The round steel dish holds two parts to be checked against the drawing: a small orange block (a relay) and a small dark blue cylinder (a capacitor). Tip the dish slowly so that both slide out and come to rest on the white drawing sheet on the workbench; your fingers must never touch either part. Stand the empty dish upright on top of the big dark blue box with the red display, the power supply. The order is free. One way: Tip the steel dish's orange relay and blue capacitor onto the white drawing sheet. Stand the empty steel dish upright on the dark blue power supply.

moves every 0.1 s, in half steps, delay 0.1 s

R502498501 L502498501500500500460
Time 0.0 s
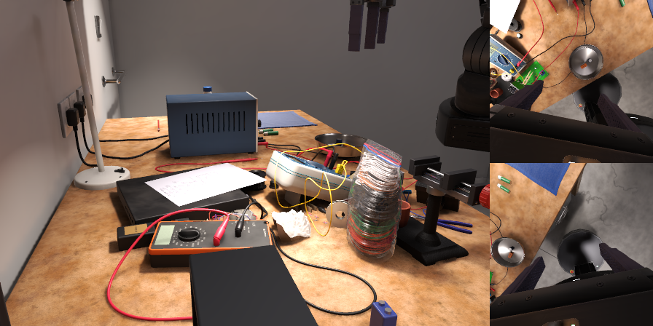C519 R605515578500600500553500585110e688441591 L571515492500600500553500585110e656439494

L498514501505500503460
L492538500512502505460
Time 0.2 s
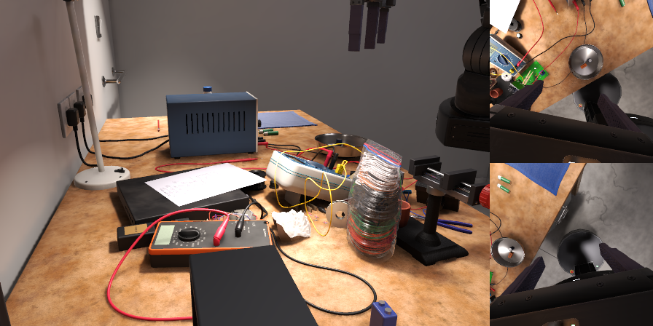C519 R605515578500600500553500585110e688441591 L571516492500600501553499585105e655439493

L484560501519502509460
R502500499 L479574500522502510460
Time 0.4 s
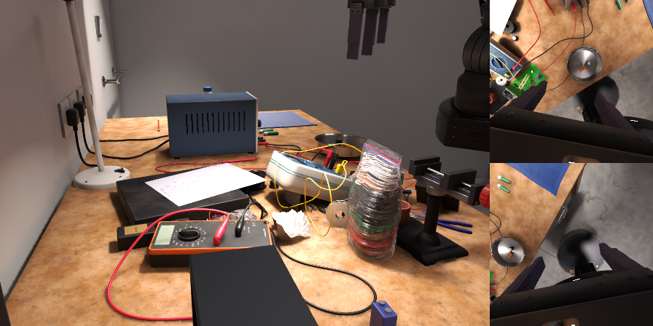C519 R605515578500600500553500585110e688441591 L569523492497600508554494584087e654439491

L476582497524504511460
L476584497524504511460
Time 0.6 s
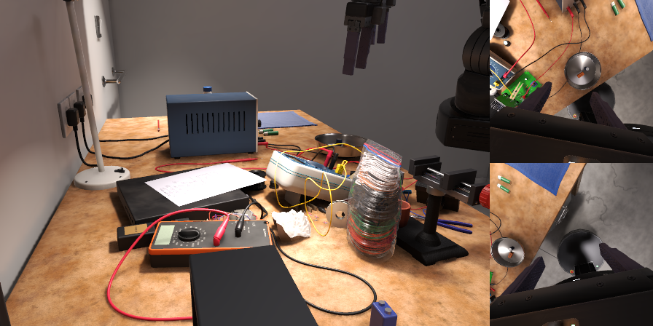C519 R605515578500600500553500585110e688441591 L566532492494598518555489583069e651439488

L476586497525502513460
L477586499525502513467
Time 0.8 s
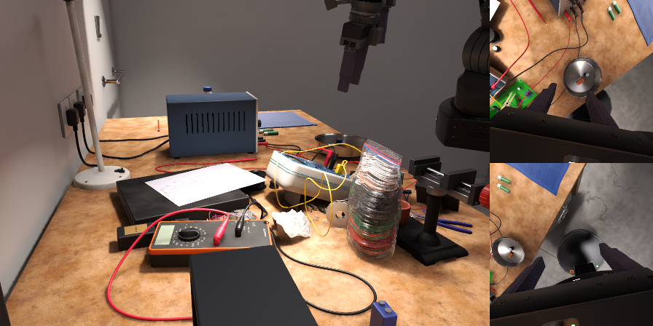C519 R604515578500600500553500585110e688441591 L563541491490596527557483581051e646440484

L477580501525504513500
L480574504525504513500
